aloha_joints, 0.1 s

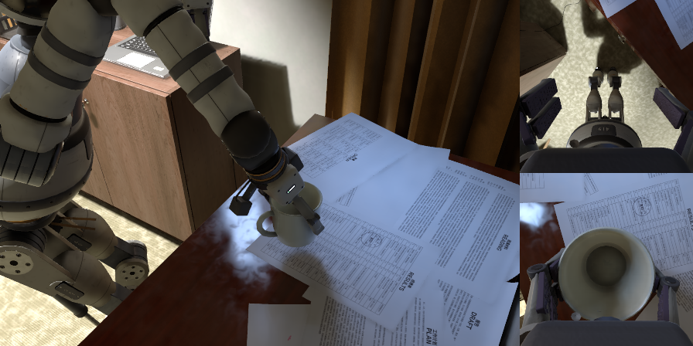R joints 168 -5 -29 114 68 -40 -100, 457 -296 91, 38 18 -91, 43 -90 0, 88. L joints 154 9 86 82 -48 -99 75, 343 -11 283, 0 0 -100, 0 -100 0, 120. Torso joints 385. Camera 296 -875 668, 13 77 -63, 98 -20 -4
[2.694, 0.155, 1.509, 1.423, -0.837, -1.730, 1.306, 1.00, 2.932, -0.094, -0.499, 1.990, 1.185, -0.691, -1.748, 0.73, 0.385]

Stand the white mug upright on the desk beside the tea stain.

[2.691, 0.155, 1.507, 1.425, -0.839, -1.727, 1.306, 1.00, 2.969, -0.116, -0.614, 2.144, 1.235, -0.793, -2.014, 0.60, 0.386]
